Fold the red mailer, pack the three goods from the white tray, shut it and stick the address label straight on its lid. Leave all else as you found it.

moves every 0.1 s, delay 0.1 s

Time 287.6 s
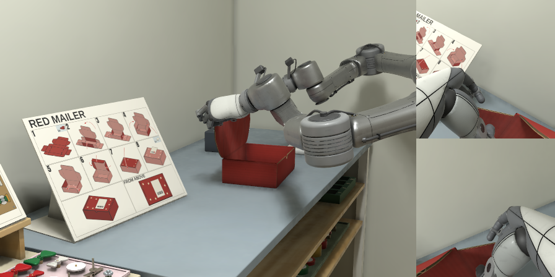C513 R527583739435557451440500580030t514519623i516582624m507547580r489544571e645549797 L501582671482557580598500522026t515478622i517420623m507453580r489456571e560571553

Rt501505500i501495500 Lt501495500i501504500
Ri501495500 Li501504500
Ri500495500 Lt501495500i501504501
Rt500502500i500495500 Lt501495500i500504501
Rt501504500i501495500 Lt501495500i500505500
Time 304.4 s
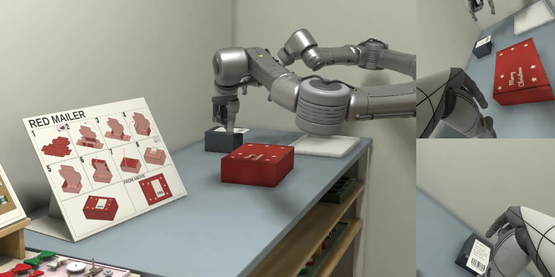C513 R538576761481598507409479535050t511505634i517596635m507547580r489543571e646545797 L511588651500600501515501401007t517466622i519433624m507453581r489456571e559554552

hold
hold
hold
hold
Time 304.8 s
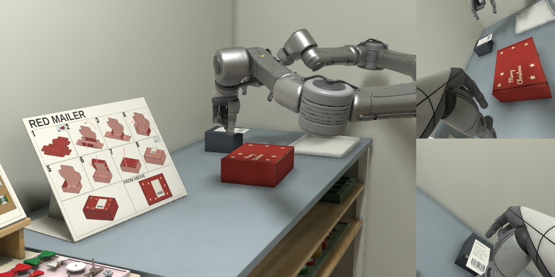C513 R537576761481598508409479535050t511505634i517596635m507547580r489543571e646545797 L511588651500600501515501401006t517465622i519433624m507453581r489456571e559554552

R502498498
hold
hold
R501499499
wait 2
Ri500501500m500500501
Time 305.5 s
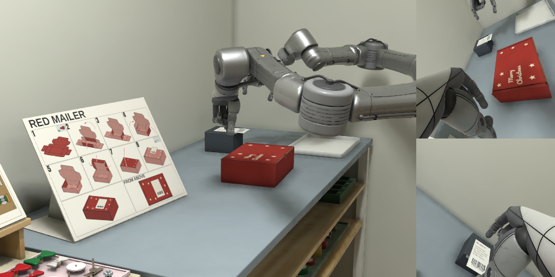C513 R538576761481598508409479535050t511505634i517596635m507547580r489543571e646545797 L511588651500600501515501401006t517465622i519433624m507453581r489456571e559554552

Rt499496500i502505501m499501512
Rt498491500i505509501m498512534
Rt498489500i506510500m499543550
Ri507510499m501557542
Rt499493499m502547520
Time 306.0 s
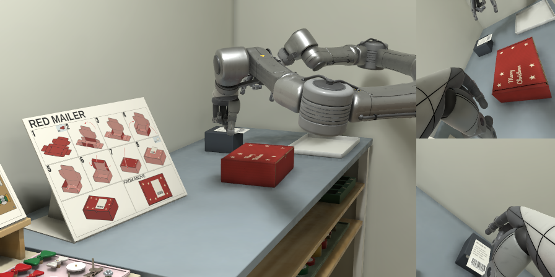C513 R538576761481598508409479535076t510496634i522606636m505570625r489543571e645545797 L511588651500600501515501401006t517465622i519433624m507453581r489456571e559554552

Ri503504499m502525503
Ri501501500m500513500
Ri500501500m500508500
Rt500499500
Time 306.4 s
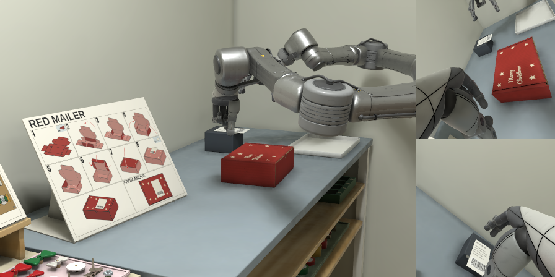C513 R538576761481598508409479535104t509491633i526612635m507610635r489543571e645545797 L511588651500600501515501401006t517465622i519433624m507453581r489456571e559554552

hold
R501500501t501506501i500496501m500496500
R502502503500499501500t502510501i500493501m500492500
R503504505501499502500t502512500i500491500m500489500
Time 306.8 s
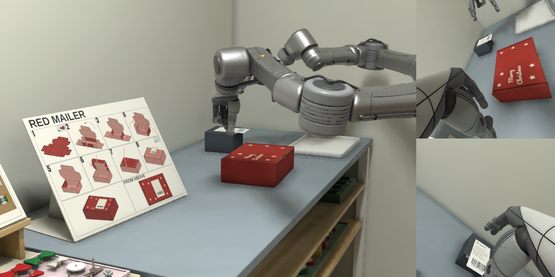C513 R538576761480598507409479535096t510495634i525606637m507609635r489543571e646545798 L511589651500600501515501401006t517465622i519433624m507453581r489456571e559554552

R504505506501500503500t502510500i500494499m500489500
R503505505501500503500t502509500m500489500
R503504505501500503500t502510500i500496499m500489500
R502504505501500503500t502511500i500494499m500489500
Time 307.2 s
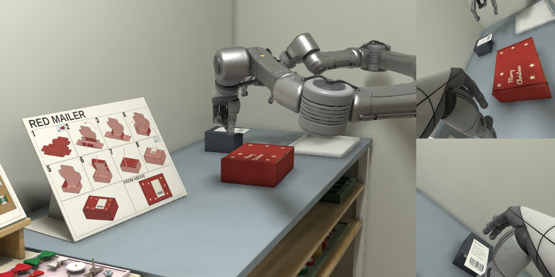C513 R539578764476597509410475534073t512508634i525599636m507595635r489543571e649547799 L511588651500600501515501401006t517465622i519433624m507453581r489456571e559554552

R502504505t502511500i500491500m500489500
R503504505501500502500t502510500i500490500m500489500
R503505506501500503500t501509500i500489500m500489500
R503505505501500503500t501509500i500489500m500490500
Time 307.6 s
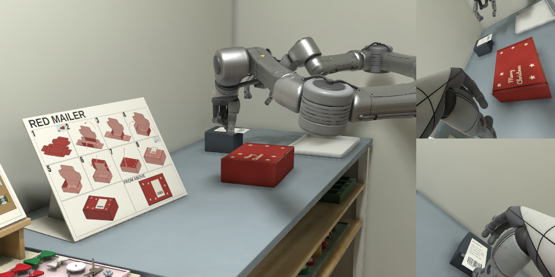C513 R539581767472596510411470534044t514522634i525586635m507579635r489543571e652549800 L511588651500600501515501401006t517465622i519433624m507453581r489456571e559554552

R503504505501500503500t501507500i500489500m500495500
R503504505501500502500t500502500i500490500m500496500
R502504505501500502500t500502500i500495500
R502505505501500503500t500499500i500499500m500499500
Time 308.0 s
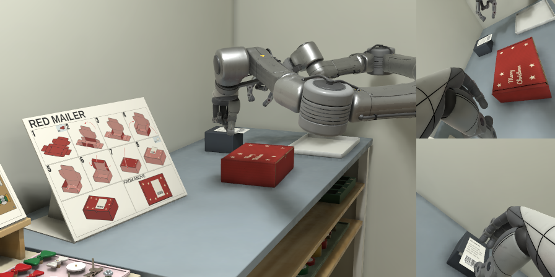C513 R540583769470595511411468533032t515526634i525575635m507574635r489543571e655551801 L511588651500600501515501401006t517465622i519433624m507453581r489456571e559554552

R503505505501500503500t500506499i500498499m500497499r500500499
R503504505501499503500t500501500i500498500m501500500r501500500
R503504506t500504500i500497500m500498500r500500499e506501502
R503504506501500502500t500499501i500501501m500501501r500500501e505501502
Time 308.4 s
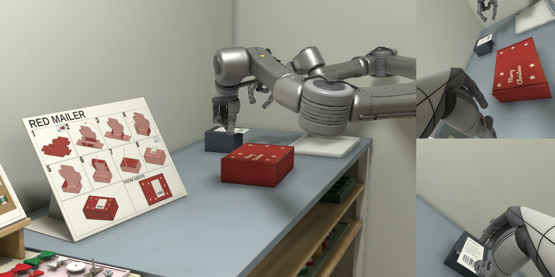C513 R540585771466593512412464532028t515529634i525574635m507573635r490543571e658552801 L511589651500600501515501401006t517465622i519433624m507453581r489456571e559554552

R502504505501500503500i501500500
R502505505501500503500t500498500
R502505505501500503500m500501500
R503505505
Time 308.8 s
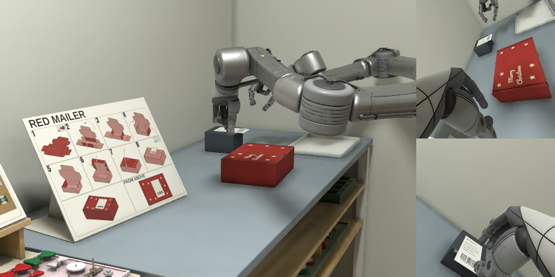C513 R541587774462592514414460532030t515528634i526574635m507574636r489543572e660553802 L511589651500600501515501401006t517465622i519433624m507453581r489456571e559554552

R503505505501500502500
R502503504501500502500
hold
R501499500
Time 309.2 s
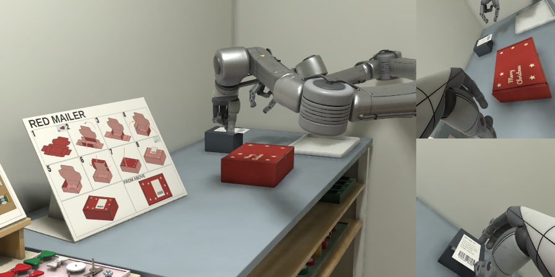C513 R541589775461591515415458531030t515527634i526574635m507574636r489543572e662555802 L511588651500600501515501401006t517465622i519433624m507453581r489456571e559554552

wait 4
R500499500
hold
R501499500
hold
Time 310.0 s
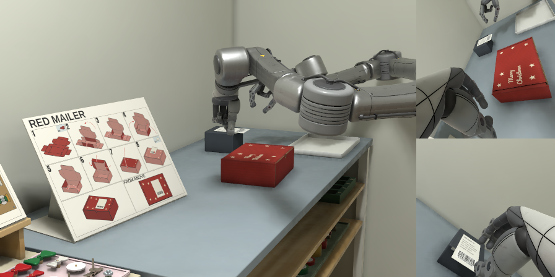C513 R541589776461591515415458532030t515527634i526574635m507574636r489543572e662555802 L511588651500600501515501401006t517465622i519433624m507453581r489456571e559554552

hold
R499516500503500508500
R497533501506501515500
R497545501507501518500
R497543501507501518500e505558492
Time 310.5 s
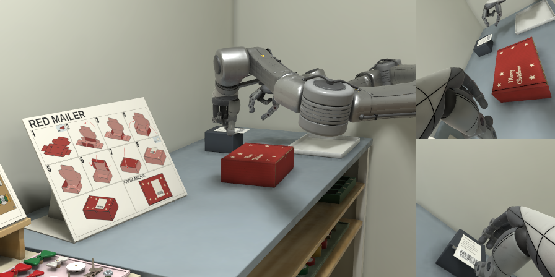C513 R539601776445580522425441529030t515527634i526574635m507574636r489543572e664569802 L511588651500600501515501401006t517465622i519433624m507453581r489456571e559554552

R495536501506500516500e502549490
R491527502504500512500
R486515504
R482507506501500502500
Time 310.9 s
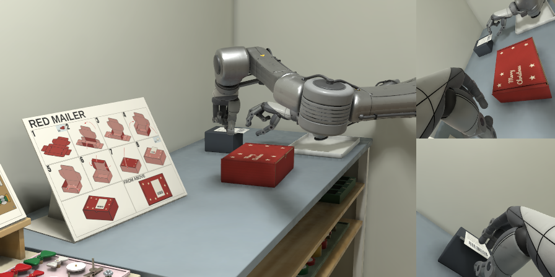C513 R534610778434571525434430526030t515527634i526574635m507574636r489543572e664584798 L511588651500600501515501401006t517465622i519433624m507453581r489456571e559554552

R480501507
R482501506
R489499504
hold
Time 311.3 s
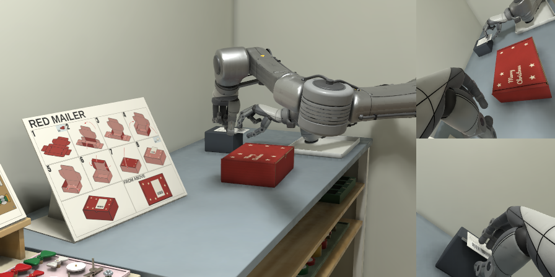C513 R527611780434571525434430526030t515527634i526574635m507574636r489543572e658586796 L511589651500600501515501401006t517465622i519433624m507453581r489456571e559554552

hold
hold
Rt500501500i499498500m500498500
Rt501504500i499495500m500494500
hold
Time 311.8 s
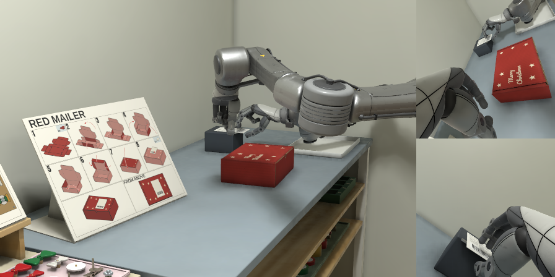C513 R527611781434571526434429526029t515528634i526573635m507573636r489543572e658586796 L511588651500600501515501401006t517465622i519433624m507453581r489456571e559554552

Rt501504500i500495500m500494500
Rt501503500i500495500m500494500
Rt500503500i500495500m500494500
Rt501503500i500495500m500494500
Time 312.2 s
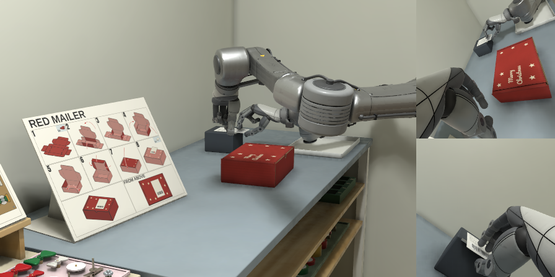C513 R527611780434571526434429526017t516532634i525566635m507565636r489543572e658586796 L511588651500600501515501401006t517465622i519433624m507453581r489456571e559554552

Rt501504500i500495500m500494499
Ri500495500m500494500
Rt501504501i500495500m500499500
Rt500499500i500494500
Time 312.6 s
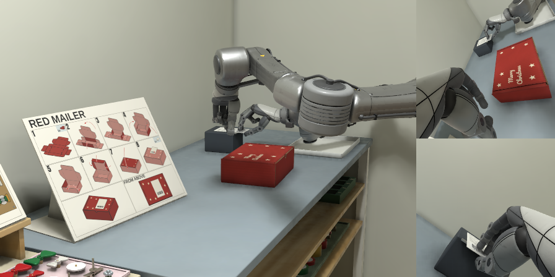C513 R528611781434571526434429526009t516535634i525560636m507560636r489543572e658586796 L511588651500600501515501401006t517465622i519433624m507453581r489456571e559554552

Rt500502499i500499499m500497498r500500499
Rt501506498i499498499m500494498r500500498
Rt501508498i499499499m500495498r500500497
R501499499t501507498r500500497
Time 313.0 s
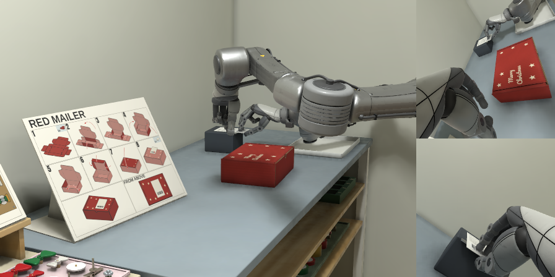C513 R528610781434571526434429526007t516536634i525558635m507560636r489543570e658586796 L511588651500600501515501401006t517465622i519433624m507453581r489456571e559554552

R500493500t500506499r500500497
R500485500t500505499i500498499r500500497e497489503
R501478499m499497499r500500497e497485504
R502474498t500503499i500498499m500498499r500501497e497484504
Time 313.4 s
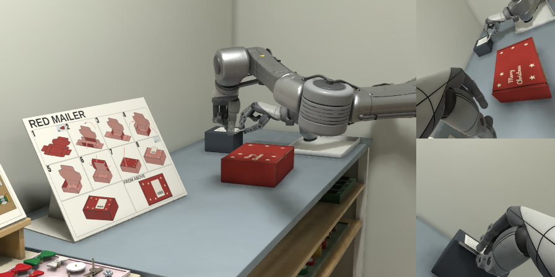C513 R527607781434571526434429526000t517540633i525557635m507556634r489543567e658583797 L511589651500600501515501401006t517465622i519433624m507453581r489456571e559554552

R504468497t500502499e499482505
R506463498i500499500m500498500e499479505
R506462498r500501499e500477505
R505464498e499478504
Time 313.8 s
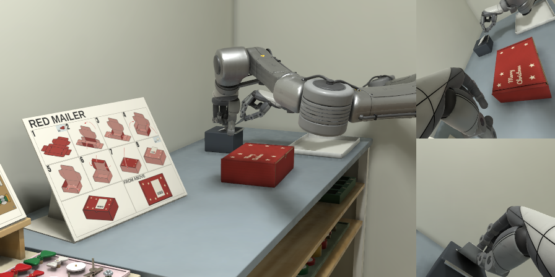C513 R529594780434571526434429526000t517541633i525556635m507555634r489544564e659574800 L511588651500600501515501401006t517465622i519433624m507453581r489456571e559554552

R504476498t500502500
Rt500502500
Rt500502500i500499500
Rt500503499i500498499m500498499
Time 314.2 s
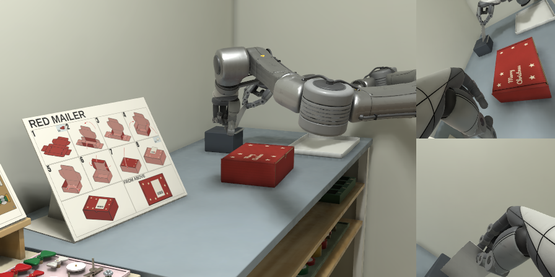C513 R530586780434571526434430526000t517541633i525556635m507555635r489545564e659570800 L511588651500600501515501401006t517465622i519433624m507453581r489456571e559554552

R501498497t500503499 L501499500
R502494481t500503499 L502500504500502500500
R503490464501500500500i499498500 L502501508500505500500
R503488454502500499500e476504493 L502501510500506500500
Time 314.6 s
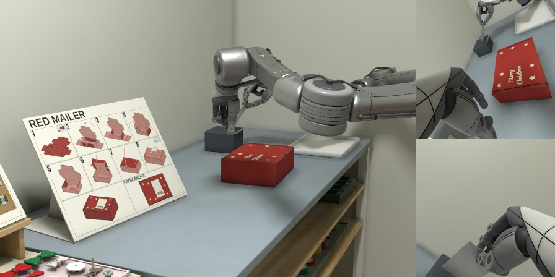C513 R530585773434571526434429525000t517541633i526556635m507555635r489545564e656571800 L511589653500600501512501401006t517465622i519433624m507453581r489456571e558554554

R504488453502500499500e472502491 L502501511500506500500
R504488453502499499500e471502490 L503501511500506500500
R504488453e469503488 L503502511500506500500
R504488451502499499500e466506485 L502502512500506501500
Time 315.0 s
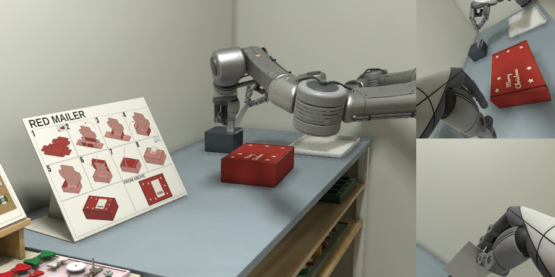C513 R532581756435571527433429523000t517541633i525555635m507554635r489545564e645572796 L512590657501600501505501400006t517465622i519433624m507453581r489456571e556555559

R504488449e462506481 L502501511500505501500
R505491449502500499500e460506478 L502501511500505500500
R505493450e460506476 L503501511500506500500
R504497453e463508475 L503501512501506500500
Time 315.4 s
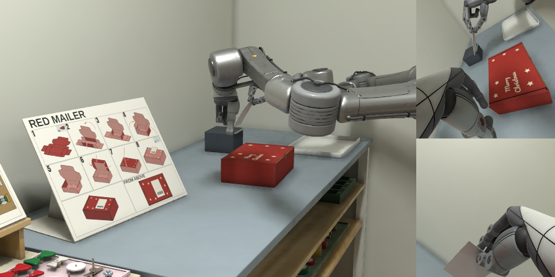C513 R534576733435571529432429521000t517541633i525555635m507554634r489545564e630574787 L512591662500600501495501400006t517465622i519433624m507453581r489456571e554556564

R503502456501500500500e465510472 L503501512501506500500
R504507459e470512473 L502501511500506500500
R504511461e473513473 L503502511500506500500
R504515461 L503501512500506501500
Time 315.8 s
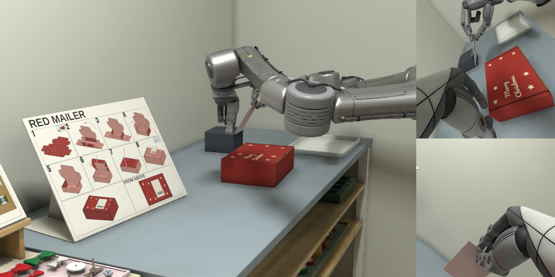C513 R535578718435570529433429521000t517541633i525555635m507554634r489545564e617579776 L513592666501600501488501401006t517465622i519433624m507453581r489456571e552557569

R503516461 L503501512500506501500
R503510474 L502501512500506500500
L502501512500505500500
L503501512500505500500
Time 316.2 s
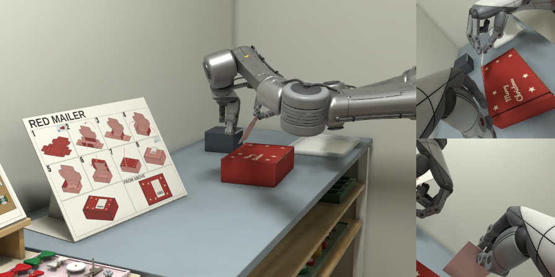C513 R536584705435570529433429521000t517541633i525555635m507554634r489545564e611584768 L513593672501600501478501402006t517465622i519433624m507453581r489456571e551558575

R501499501 L504501511500506501500
L502500507
hold
L501499500
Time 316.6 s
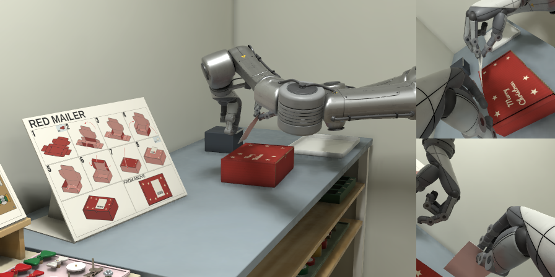C513 R535584705435570529432429521000t517541633i525555635m507554635r489545564e611584768 L514593675500600501473501404006t517465622i519433624m507453581r489456571e550558579

hold
hold
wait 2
R501500501
hold
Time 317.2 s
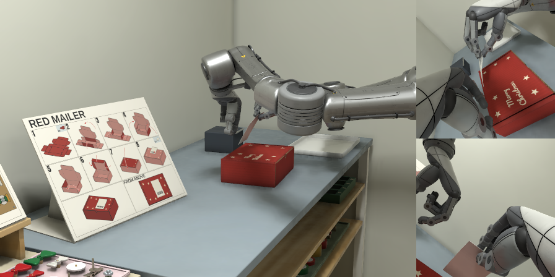C513 R535584705435570529432429521000t517541633i525555635m507554635r489545564e611584768 L514593675500600501473501404006t517465622i519433624m507453581r489456571e550558578

hold
hold
R505507499499498500500 L503501504
R508515498497496500500e511508508 L504502508e498499508
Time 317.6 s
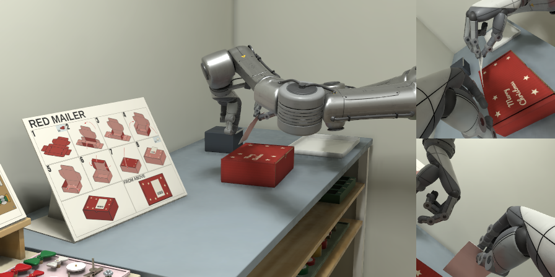C513 R536584705435570529432429521000t517541633i525555635m507554635r489545564e612585768 L514593675500600501473501404006t517465622i519433624m507453581r489456571e550559579

R513519497497496500500 L505503511
R516517496 L505503512
R517518494499499499500 L506505513
R516518494499500498500 L507505515500500500500
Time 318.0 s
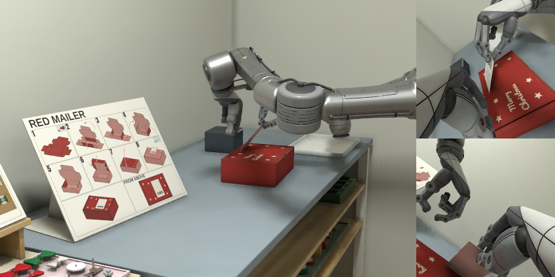C513 R542593703434572524431430520000t517541633i525555635m507554634r489545564e616590770 L515595680500600501473501404006t517465622i519433624m507453581r489456571e549559582

R514520495499500498500e505512498 L508505517
R512521496499500498500e506511499 L508505518
R509522497e506510499 L509507520
R506520497500500498500e506511498 L510508522
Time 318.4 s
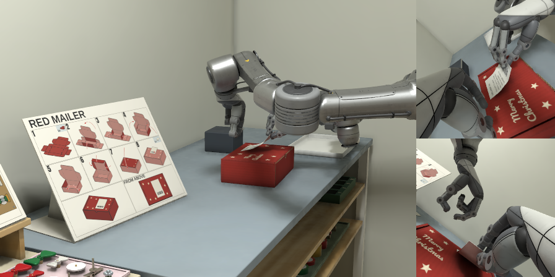C513 R546601702436573523429432521000t517541633i525555635m507554634r489545564e618595769 L518597687500600501473501404006t517465622i519433624m507453581r489456571e549560588

R504513498e504507499 L513511532
L516514540
L517517542
L516517538
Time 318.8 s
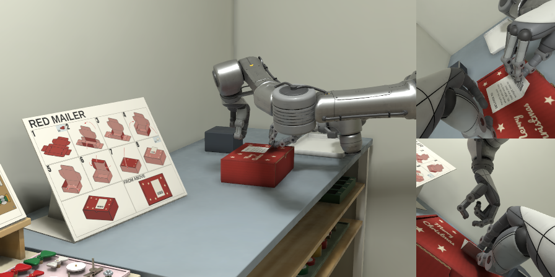C513 R547605701437574523429433520000t517541633i525555635m507554634r489545564e619597769 L523603701501600501473501404006t517465622i519433624m507453581r489456571e549563599

L511518524
L506519511
L502513502
hold
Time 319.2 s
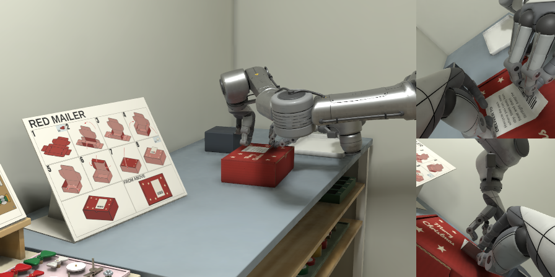C513 R547605701437574523428433521000t517541633i525555635m507554634r489545564e619597769 L527611710500600501473501404006t517465622i519433624m507453581r489456571e550567605

hold
L501499499
hold
hold
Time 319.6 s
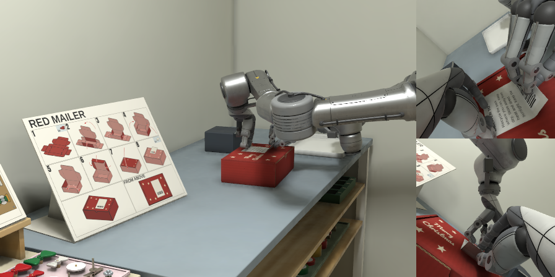C513 R547605701437574523428433520000t517541633i525555635m507554634r489545564e619597769 L527611710500600501473501404006t517465622i519433624m507453581r489456571e550568605

hold
R500499499
hold
hold
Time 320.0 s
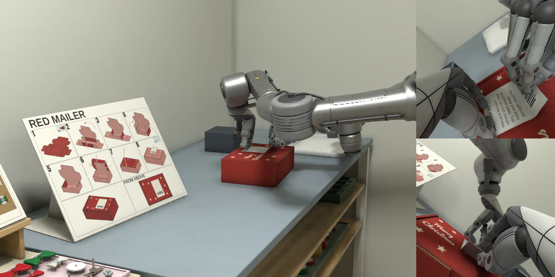C513 R547605701437574523428433521000t517541633i525555635m507554634r489545564e619597769 L526611710500600501473501404006t517465622i519433624m507453581r489456571e550568605

R501499499
hold
L501500499
R501499499 L501503499
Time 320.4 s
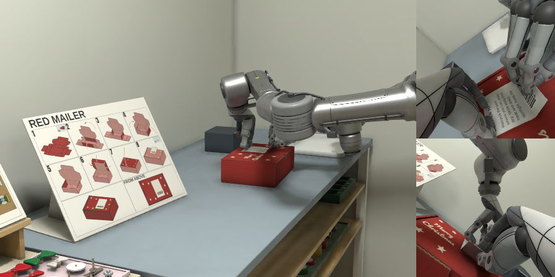C513 R547605701437574523428433521000t517541633i525555635m507554634r489545564e619597768 L526611710500600501473501404006t517465622i519433624m507453581r489456571e550568605

L503506498
L508507497
L512507495
L514507494i499498501
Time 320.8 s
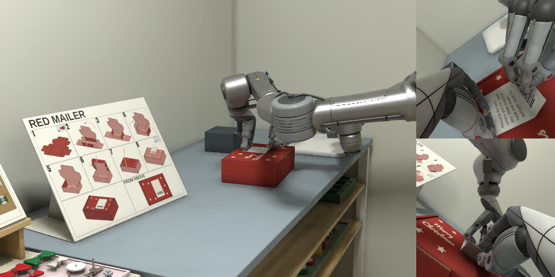C513 R547605701437574523428433520000t517541633i525555635m507554634r489545564e619597768 L529612709500600502474502404005t517465621i519435622m507453581r489456571e550569603

L514506493t500501501i499497502
L515505494
L512505495i499496502
L507505497i499496503
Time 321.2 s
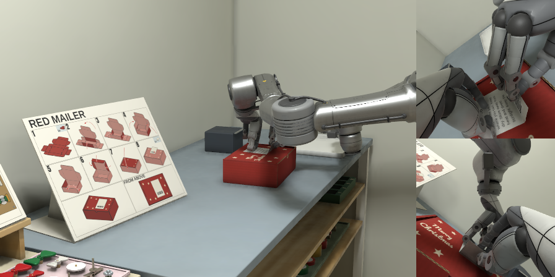C513 R547605701437574523428433520000t517541633i525555635m507554634r489545564e619597768 L533613707500600502474502404005t517465622i519434622m507453581r489456571e550570600

Lt500502502
Li499496503
hold
Rt500501500m500499500
Rt500501500i500501500m500499500 Lt500503501
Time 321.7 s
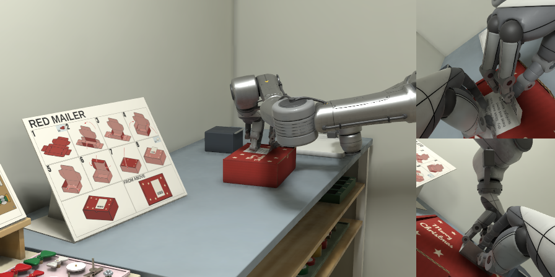C513 R547605701437574523428433520000t517541633i525555635m507554635r489545564e619597768 L533612707500600502474502404005t517464622i518434623m507453581r489456571e550570599

R501499499t500499500m500501500
Lt499504501i498495503
Rt500498500i500501500m500502500 Lt499504502
R501499500i500502500m500502500
